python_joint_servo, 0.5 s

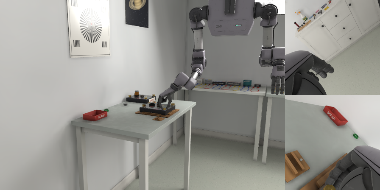R joints -14 -3 85 -43 -65 88, 333 -349 58, 0 -2 -100, 31 -95 2, 16, tips 15 31 124, 22 62 125, 5 62 126, -11 40 65, -27 38 58. L joints -30 4 133 2 -66 3, 310 280 215, 0 0 -100, -100 0 0, 96, tips 15 12 123, 26 -105 124, 5 -107 125, -16 -106 122, -40 -102 103. Torso joints 677. Base. Camera 1770 181 434, -88 -43 -19, -43 90 0
right.servo_j([-0.236, -0.049, 1.489, -0.756, -1.133, 1.529])
right.gripper.move(0.016)
right.move_thumb(0.015, 0.031, 0.124)
right.move_index(0.022, 0.062, 0.125)
right.move_middle(0.005, 0.062, 0.126)
right.move_ring(-0.011, 0.040, 0.065)
right.move_little(-0.027, 0.038, 0.058)
left.servo_j([-0.520, 0.062, 2.324, 0.027, -1.157, 0.046])
left.gripper.move(0.096)
left.move_thumb(0.015, 0.012, 0.123)
left.move_index(0.026, -0.105, 0.124)
left.move_middle(0.005, -0.107, 0.125)
left.move_ring(-0.016, -0.106, 0.122)
left.move_little(-0.040, -0.102, 0.103)
torso.move(0.677)
base.move(0.000, 0.000, 0.000)

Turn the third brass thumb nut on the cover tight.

right.servo_j([-0.116, -0.069, 1.384, -0.743, -1.399, 1.844])
right.gripper.move(0.000)
right.move_thumb(0.018, 0.059, 0.113)
right.move_index(0.021, 0.048, 0.120)
right.move_middle(0.005, 0.048, 0.119)
right.move_ring(-0.011, 0.040, 0.059)
right.move_little(-0.027, 0.038, 0.054)
left.servo_j([-0.521, 0.059, 2.324, 0.026, -1.157, 0.044])
